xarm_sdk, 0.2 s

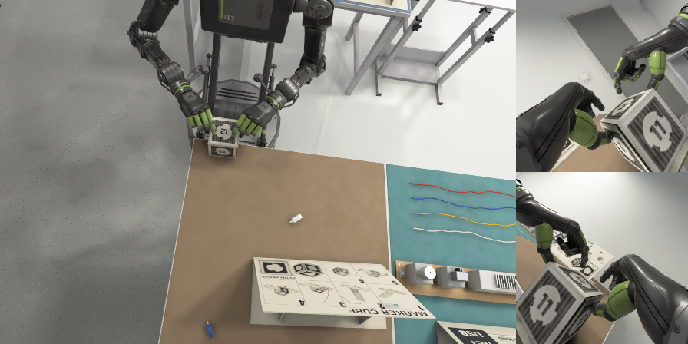R 433 -57 110, 60 48 -64, 48 41 77, 26, tips 12 18 125, 15 74 125, 6 44 75, -10 40 67, -21 39 59. L 430 31 108, 62 -45 -64, -51 39 -77, 25, tips 13 -18 124, 15 -73 125, 7 -43 75, -10 -41 66, -21 -39 60. Base. Camera 936 32 1101, -36 7 -93, -10 99 12
right.set_servo_cartesian([433.0, -56.6, 110.3, 129.5, 0.7, 129.6])
right.set_gripper_position(229)
right.move_thumb(12.5, 17.7, 124.6)
right.move_index(15.3, 73.6, 125.0)
right.move_middle(6.2, 43.6, 74.5)
right.move_ring(-9.6, 40.0, 66.6)
right.move_little(-20.7, 38.7, 59.4)
left.set_servo_cartesian([429.9, 31.0, 107.9, -130.0, 0.5, -126.7])
left.set_gripper_position(219)
left.move_thumb(12.6, -18.2, 124.3)
left.move_index(15.5, -72.7, 125.3)
left.move_middle(6.5, -43.2, 74.7)
left.move_ring(-9.6, -40.6, 66.1)
left.move_little(-21.4, -39.1, 60.0)
base.move(0.0, 0.0, 0.0)

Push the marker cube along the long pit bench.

right.set_servo_cartesian([449.9, -55.2, 113.9, 129.4, 0.3, 129.6])
right.set_gripper_position(196)
right.move_thumb(19.5, 21.7, 124.6)
right.move_index(15.2, 73.7, 125.0)
right.move_middle(6.2, 43.9, 73.8)
right.move_ring(-9.7, 40.0, 66.7)
right.move_little(-21.2, 38.7, 59.8)
left.set_servo_cartesian([447.6, 30.1, 111.5, -129.8, 0.2, -126.8])
left.set_gripper_position(191)
left.move_thumb(18.5, -21.2, 124.3)
left.move_index(15.4, -72.8, 125.3)
left.move_middle(6.5, -43.2, 74.0)
left.move_ring(-9.7, -40.8, 66.1)
left.move_little(-20.8, -39.2, 60.0)
base.move(0.1, 0.1, 0.0)
